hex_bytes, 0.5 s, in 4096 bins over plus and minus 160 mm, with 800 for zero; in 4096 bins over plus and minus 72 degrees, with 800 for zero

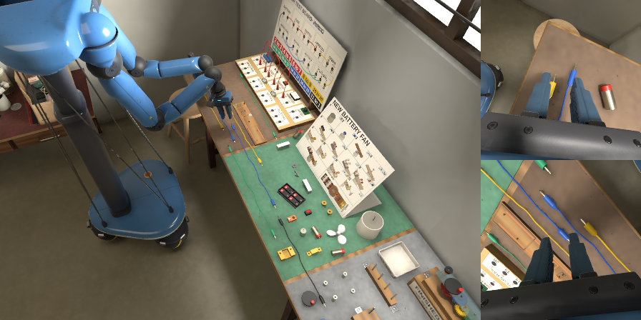R -60 1235 1205, 24 96 -14, -94 26 21, 25. L -217 1270 1530, -24 79 56, 83 -12 54, 30. Base. Camera 1339, 0 80 61, 100 0 0

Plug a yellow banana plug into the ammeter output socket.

7E380D7FE800800800BB073578287A7DC94292DAD7800800800
